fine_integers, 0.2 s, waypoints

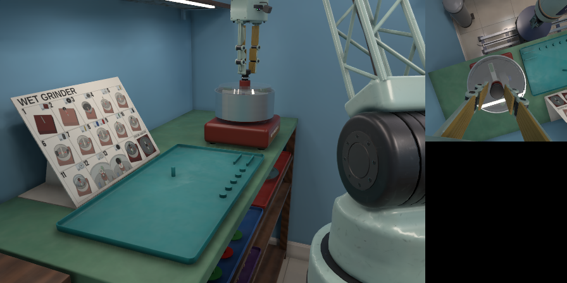R 470 -705 285, 1 1 -100, 42 91 1, 48. Base. Camera 119 536 408, 35 -88 -31, -93 -37 0
47049,-70546,28461,6673,30636,107,4814,0,0,0

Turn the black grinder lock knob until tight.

49072,-71034,28461,6776,30788,83,4734,-14,-45,-3
